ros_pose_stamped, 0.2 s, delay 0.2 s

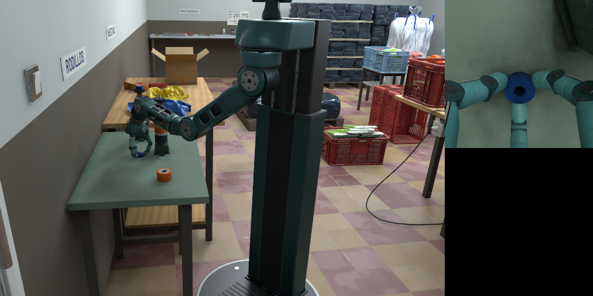R 149 -592 17, 0 0 -100, 9 100 0, 30, tips 0 -23 153, 21 12 153, -19 11 153. Base. Camera 1015 725 636, -68 -64 -36, -69 73 2
pose: {position: {x: 0.1489, y: -0.5925, z: 0.0173}, orientation: {x: -0.043, y: -0.999, z: 0.000, w: 0.000}}
gripper: {position: 0.0295}
thumb: {thumb_x: 0.0000, thumb_y: -0.0227, thumb_z: 0.1528}
index: {index_x: 0.0212, index_y: 0.0123, index_z: 0.1528}
middle: {middle_x: -0.0190, middle_y: 0.0110, middle_z: 0.1532}
base: {forward: 0.0000, left: 0.0000, turn_left: 0.000}

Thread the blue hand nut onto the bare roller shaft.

pose: {position: {x: 0.1489, y: -0.5926, z: 0.0338}, orientation: {x: -0.043, y: -0.999, z: -0.001, w: 0.000}}
gripper: {position: 0.0135}
thumb: {thumb_x: 0.0000, thumb_y: -0.0139, thumb_z: 0.1487}
index: {index_x: 0.0095, index_y: 0.0054, index_z: 0.1470}
middle: {middle_x: -0.0068, middle_y: 0.0038, middle_z: 0.1470}
